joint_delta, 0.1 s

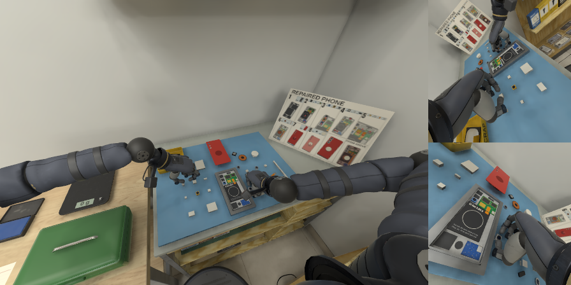R joints 78 71 -117 138 14 -64 93, 398 -250 891, 5 0 -100, 100 -2 5, 8, tips 18 31 106, 18 63 108, 6 44 74, -10 40 66, -21 39 59. L joints 83 36 -96 107 93 -47 -18, 452 9 968, 0 0 -100, -7 100 0, 4, tips 17 -33 107, 18 -61 108, 6 -43 74, -10 -41 66, -21 -39 59. Torso joints 740. Base. Camera 131 -20 1457, 71 -18 -68, -24 -97 0

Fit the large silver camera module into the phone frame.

R499498500499499499502499t500502501i500498500m500500500r500500500l500500500 L500500500500500500500501t500500500i500501500m500500500r500500500l499499500 B500500500
